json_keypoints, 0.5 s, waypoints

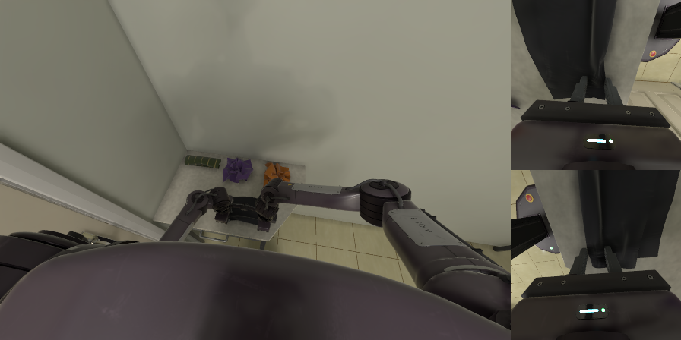R 342 5 813, 1 1 -100, 100 -5 1, 33. L 350 173 814, 1 -2 -100, -100 4 -1, 33. Base. Head 9 57. Camera 123 11 1598, 53 8 -84, 15 -99 0
{"right": {"points": [341.5, 3.2, 933.4, 316.0, 5.9, 813.3, 368.8, 3.4, 813.6]}, "left": {"points": [348.0, 176.1, 933.6, 323.4, 174.4, 813.3, 375.9, 172.4, 814.0]}, "base": [0.0, 0.0, 0.000], "head": [0.152, 0.998]}

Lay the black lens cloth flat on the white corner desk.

{"right": {"points": [335.3, 2.5, 931.8, 306.9, 5.4, 811.7, 364.6, 2.7, 811.9]}, "left": {"points": [341.8, 176.4, 930.9, 313.5, 174.5, 810.8, 371.0, 172.3, 811.1]}}
